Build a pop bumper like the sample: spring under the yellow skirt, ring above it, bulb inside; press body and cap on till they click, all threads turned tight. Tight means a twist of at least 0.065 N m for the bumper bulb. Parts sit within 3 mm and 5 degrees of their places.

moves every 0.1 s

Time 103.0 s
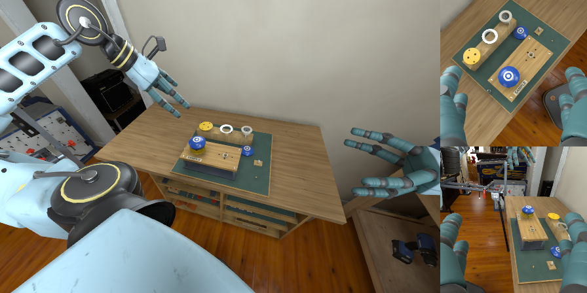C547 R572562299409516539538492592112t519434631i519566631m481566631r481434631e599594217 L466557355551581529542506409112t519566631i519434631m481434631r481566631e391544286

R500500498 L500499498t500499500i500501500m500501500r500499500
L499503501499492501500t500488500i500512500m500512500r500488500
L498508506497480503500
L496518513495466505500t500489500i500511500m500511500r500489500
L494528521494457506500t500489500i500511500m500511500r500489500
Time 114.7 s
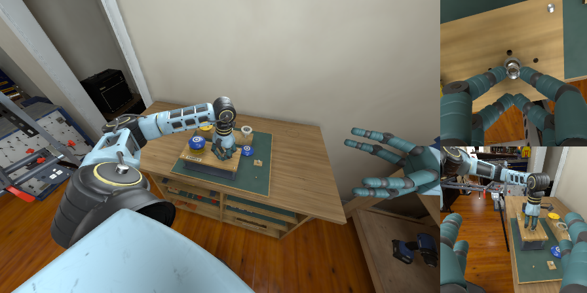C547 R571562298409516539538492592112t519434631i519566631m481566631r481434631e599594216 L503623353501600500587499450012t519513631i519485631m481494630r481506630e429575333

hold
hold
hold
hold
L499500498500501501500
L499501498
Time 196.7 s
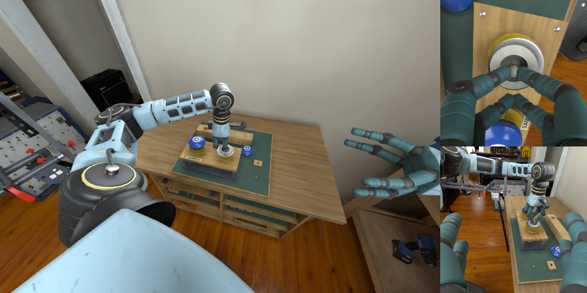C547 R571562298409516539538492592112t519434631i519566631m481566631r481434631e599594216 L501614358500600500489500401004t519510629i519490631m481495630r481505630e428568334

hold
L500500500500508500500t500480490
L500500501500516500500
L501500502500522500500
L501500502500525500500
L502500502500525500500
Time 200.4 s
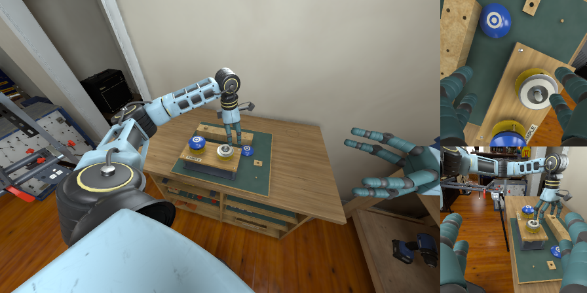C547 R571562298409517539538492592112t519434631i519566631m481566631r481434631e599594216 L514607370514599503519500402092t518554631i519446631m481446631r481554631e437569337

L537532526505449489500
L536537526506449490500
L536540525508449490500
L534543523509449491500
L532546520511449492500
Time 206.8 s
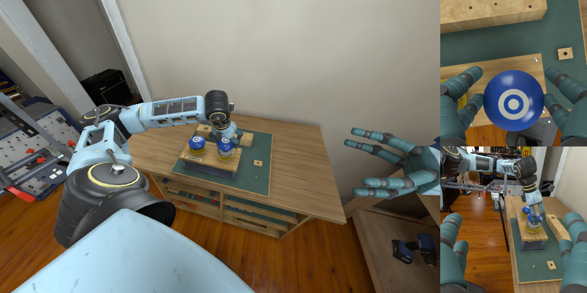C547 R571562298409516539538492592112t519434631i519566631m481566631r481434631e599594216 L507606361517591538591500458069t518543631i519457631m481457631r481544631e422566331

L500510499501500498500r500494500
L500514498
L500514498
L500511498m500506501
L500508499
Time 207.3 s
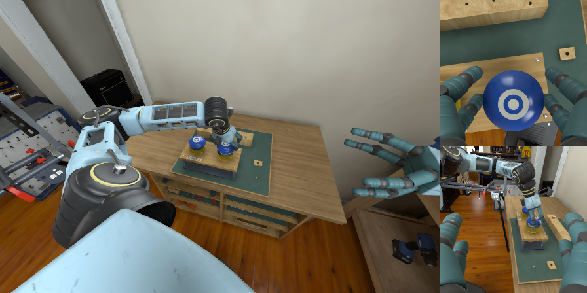C547 R571562298409516539538492592112t519434631i519566631m481566631r481434631e599594216 L507611361519590539591499458069t518543631i519457631m481456631r481544631e421567331

L500506499r500494501
L499504499
Lm500507500r500493501
hold
L500500499r500493500
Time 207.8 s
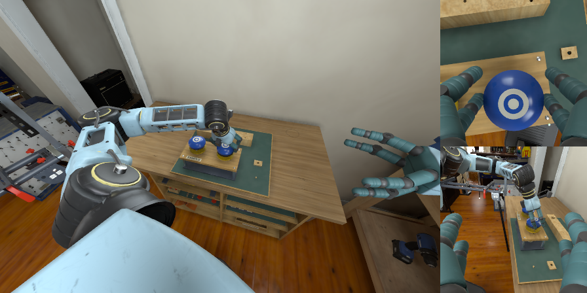C547 R571562298409516539538492592112t519434631i519566631m481566631r481434631e599594216 L507613361519590539591499458069t518543631i519457631m481457631r481544631e421567330

hold
hold
Lt500506500i500493500m500501500r500499500
Lt500508500i500492500m500497501r500503501
Lm500496501r500504501
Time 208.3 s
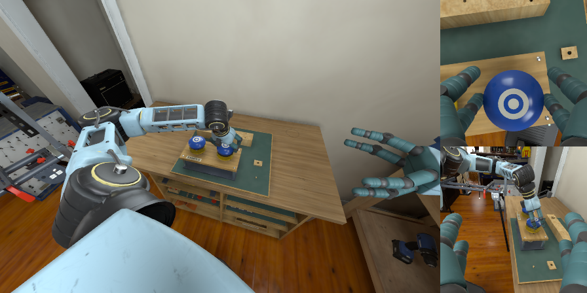C547 R571562298409516539538492592112t519434631i519566631m481566631r481434631e599594216 L507613361519590539591499458078t518547631i519453631m481456631r481545631e421567330

Lm500495500r500505500
Lm500495500r500505500
Lm500496499r500504499
hold
hold
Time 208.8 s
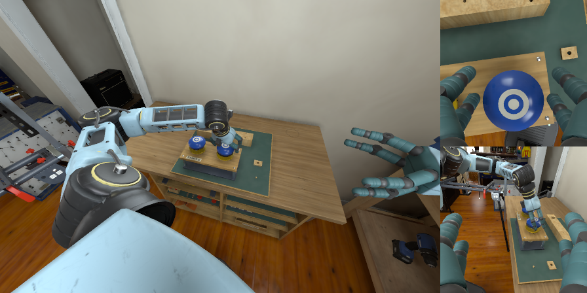C547 R571562298409516539538492592112t519434631i519566631m481566631r481434631e599594216 L507613361519590539591499458085t518551631i519450631m481449631r481551631e421567330

L500492498
L500484498t500494500i500505500m500505500r500495500
L500478498t500488500i500511500m500512500r500488500
L500478498t500488500i500511500
L500484498t500488500i500511500m500512500r500489500
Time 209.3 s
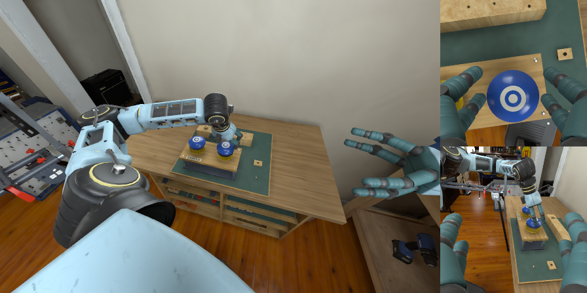C547 R571562298409516539538492592112t519434631i519566631m481566631r481434631e599594216 L507607361519590539591499458065t518540631i519459631m481459631r481541631e421566331

Lt500488500i500511500m500512500r500489500
Lt500488500i500512500m500512500r500488500
Lt500488500i500512500m500512500r500488500
Lt500488500i500512500m500512500r500488500
Lt500492500i500513500m500513500r500487500
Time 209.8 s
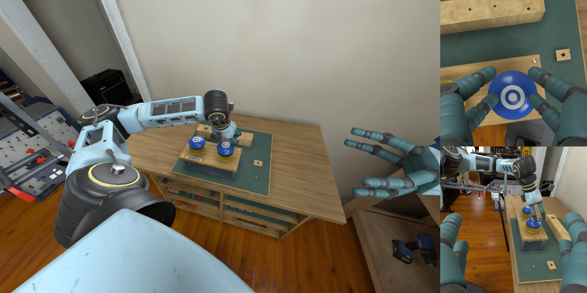C547 R571562298409516539538492592112t519434631i519566631m481566631r481434631e599594216 L507606361519590539591499458031t518522631i519475631m481475631r481526631e421566331

Lt500495500i500506500m500506500r500494500
Lt500497500i500506500m500506500r500494500
Lt500497499i500504499m500504499r500496499
Lt500493498i500509497m500509497r500491497
L499500499t500498499i500504499m500504499r500496499
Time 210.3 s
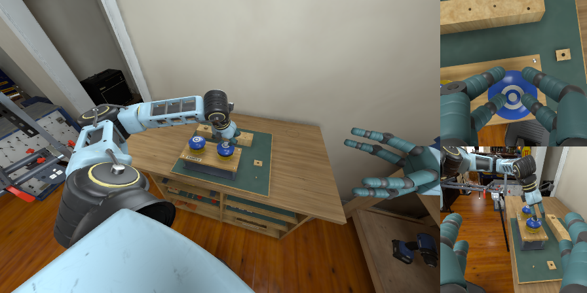C547 R571562298409516539538492592112t519434631i519566631m481566631r481434631e599594216 L507606361519590539591499458014t518515630i519485630m481485630r481516630e421566331

L499501499t500501500i500500501m500499500r500500501
Lt500503501i500497501
L500501499i500498501m500497501r500502501
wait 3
L500501499
L500504499
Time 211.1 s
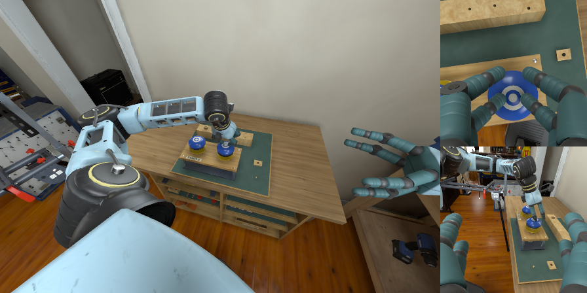C547 R571562298409516539538492592112t519434631i519566631m481566631r481434631e599594216 L507606361519590539591499458018t518517631i519483631m481483631r481516631e421566331

L500507498r500501500
L500509499
L500512499
L499513499m500500501
hold
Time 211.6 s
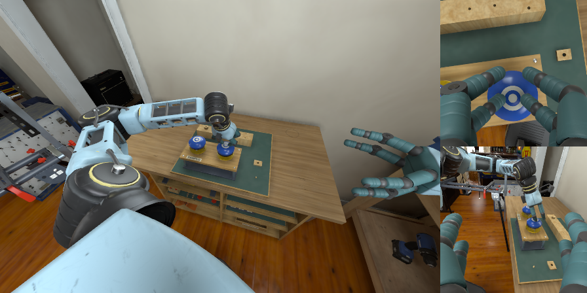C547 R572562299409516539538492592112t519434631i519566631m481566631r481434631e599594217 L507607362519590539591500458018t518517631i519483631m481483630r481516630e421566332

L499513499r500502501
hold
Lm500500502
Lr500502502
L500513499
Lm500500503
hold
L499500501r500502502
L499499500
L499497500t500506500i500493500m500493502r500509502
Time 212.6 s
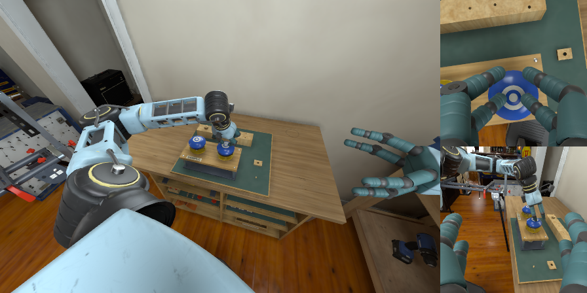C547 R572562299409516539538492592112t519434631i519566631m481566631r481434631e599594217 L507606361518591538591500458018t518517631i519483631m481484632r481517631e422566332

L497488500503501498500t500518500i500481500m500477501r500524500
L492478502506501497500t500529500i500470500m500460499r500538498
L481468507511501495500t500530500i500469499m500464497r500531498
L471463513514502493500m500479498r500518499
L462466518517502492500i500488499m500493498
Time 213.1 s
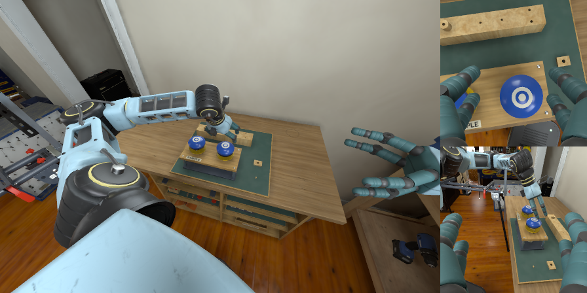C547 R571562298409516539538492592112t519434631i519566631m481566631r481434631e599594216 L502598363523586546590500457082t518550631i519452631m481447631r481552631e414559327

L460472520517502492500
L465484517516502493500m500501500
L474494511513502494500
L485500505509502496500
hold
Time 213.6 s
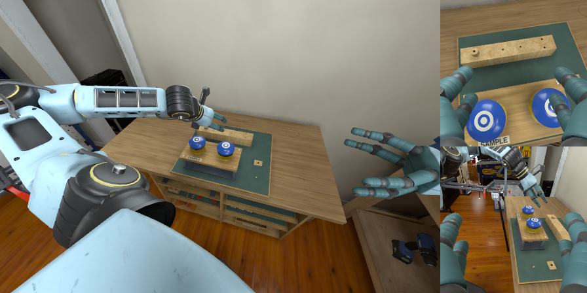C547 R572562299409516539538492592112t519434631i519566631m481566631r481434631e599594217 L490592371532572562589500454090t518553631i519447631m481447631r481553631e402541311

hold
hold
hold
hold
hold
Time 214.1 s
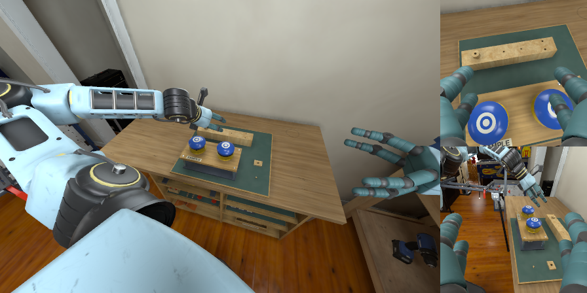C547 R572562298409516539538492592112t519434631i519566631m481566631r481434631e599594217 L490592371533571563589500454090t518553631i519447631m481447631r481553631e401540310

hold
hold
hold
hold
hold
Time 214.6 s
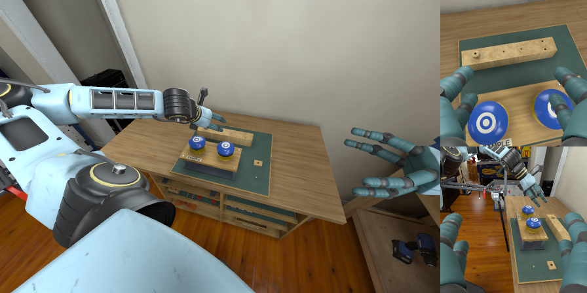C547 R572562298409516539538492592112t519434631i519566631m481566631r481434631e599594217 L490592371533571563589500454090t518553631i519447631m481447631r481553631e401540310

done
